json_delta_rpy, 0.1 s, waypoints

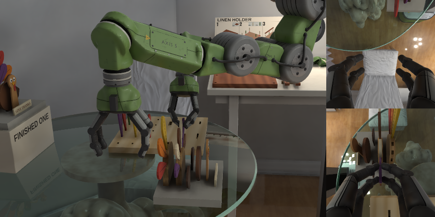R 410 98 164, 0 45 -89, 100 0 0, 0, tips 18 -8 146, 18 8 146, -18 8 146, -18 -9 146. L 503 502 259, 0 0 -100, -100 0 0, 79, tips 18 48 147, 18 -47 147, -18 -47 147, -18 47 147. Base. Camera 267 1365 651, 15 -93 -32, -99 -15 -3

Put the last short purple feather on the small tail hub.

{"right": {"position": {"x": 0.0, "y": 4.0, "z": -4.7}, "rotation": {"roll": -0.2, "pitch": 0.0, "yaw": 0.2}, "thumb": {"thumb_x": 0.0, "thumb_y": 12.6, "thumb_z": -6.4}, "index": {"index_x": 0.0, "index_y": -18.8, "index_z": -10.0}, "middle": {"middle_x": 0.0, "middle_y": -19.4, "middle_z": -10.2}, "ring": {"ring_x": 0.0, "ring_y": 19.8, "ring_z": -10.0}}, "left": {"position": {"x": -0.2, "y": 0.1, "z": -0.2}, "thumb": {"thumb_x": 0.0, "thumb_y": -0.5, "thumb_z": 0.0}, "index": {"index_x": 0.0, "index_y": -0.9, "index_z": -0.2}, "middle": {"middle_x": 0.0, "middle_y": -0.4, "middle_z": 0.0}, "ring": {"ring_x": 0.0, "ring_y": -0.3, "ring_z": -0.2}}, "base": {"forward": 0.0, "left": 0.2, "turn_left": 0.0}}
